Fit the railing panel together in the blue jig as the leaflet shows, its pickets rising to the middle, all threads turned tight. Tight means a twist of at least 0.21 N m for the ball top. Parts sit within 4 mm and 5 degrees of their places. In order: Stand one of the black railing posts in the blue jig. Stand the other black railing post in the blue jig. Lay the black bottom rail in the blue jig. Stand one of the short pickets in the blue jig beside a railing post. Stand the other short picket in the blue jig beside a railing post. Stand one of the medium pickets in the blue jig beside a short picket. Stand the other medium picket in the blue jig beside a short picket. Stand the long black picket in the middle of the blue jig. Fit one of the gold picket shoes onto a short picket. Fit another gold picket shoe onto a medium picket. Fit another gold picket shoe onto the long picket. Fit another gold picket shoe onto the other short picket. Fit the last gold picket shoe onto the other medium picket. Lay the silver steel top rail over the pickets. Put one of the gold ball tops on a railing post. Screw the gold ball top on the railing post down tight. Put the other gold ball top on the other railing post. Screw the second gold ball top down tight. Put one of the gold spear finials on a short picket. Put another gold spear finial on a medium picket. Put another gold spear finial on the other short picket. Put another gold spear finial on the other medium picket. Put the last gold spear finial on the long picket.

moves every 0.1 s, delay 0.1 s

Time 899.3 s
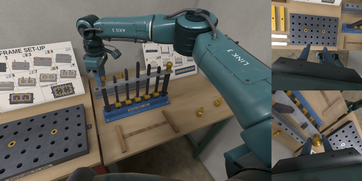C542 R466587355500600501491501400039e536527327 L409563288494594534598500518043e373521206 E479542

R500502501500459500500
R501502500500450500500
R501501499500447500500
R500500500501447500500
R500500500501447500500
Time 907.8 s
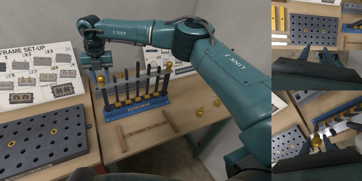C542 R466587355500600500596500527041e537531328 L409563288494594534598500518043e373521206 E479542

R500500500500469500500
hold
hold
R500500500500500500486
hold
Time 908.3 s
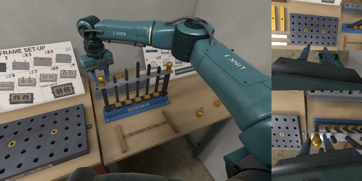C542 R466588355500600500580499560040e537532328 L409564288494594534598500518043e373521206 E479542

hold
hold
R500500500500504500500
R500500500500520500494
R500500500500538500500
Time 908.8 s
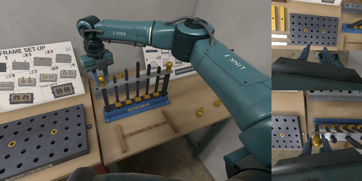C542 R466588355500600500583499555031e537532328 L409563288494594534598500518043e373521206 E479542

R500500500500547500500
R500500500500548500500
R500500500499549500500
R500500500499547500500
R500500500500539500500
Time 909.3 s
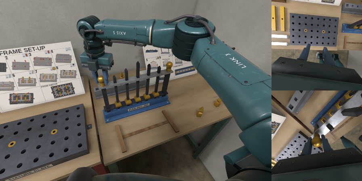C542 R466588355500600500596500473031e537531328 L409563288494594534598500518043e373521206 E479542

R500499500500529500500
R500499500500524500500
R500499500500523500500
R500499500499524500500
R500499500499524500500
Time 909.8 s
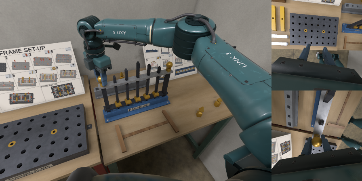C542 R466588355500600501570501429031e537530328 L409563288494594534598500518043e373521206 E479542

R500499500500524500500
R500499500500524500500
R500499500500525500500
R500500500500523500500
R500500499500514500500
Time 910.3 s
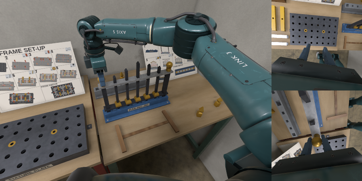C542 R466588355500600501534501406031e537529328 L409563288494594534598500518043e373521206 E479542

R500500500499506500500
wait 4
R501501500
hold
hold
R501502501500503499500
R501502501500506499500
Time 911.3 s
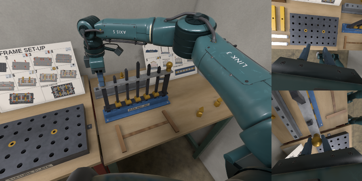C542 R466588355500600501526501403031e537529328 L409564288494594534598500518043e373521206 E479542

R501502500500507500500
R500502500500507500500
hold
hold
R500500500500500500500
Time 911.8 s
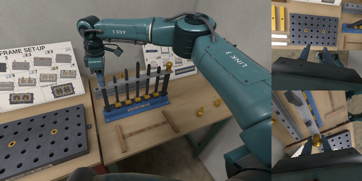C542 R466588355500600501518500402031e536529328 L409563288494594534598500518043e373521206 E479542

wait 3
R500500500500500500514
R500501500
R500501500500501500500
R500501500
R500500500
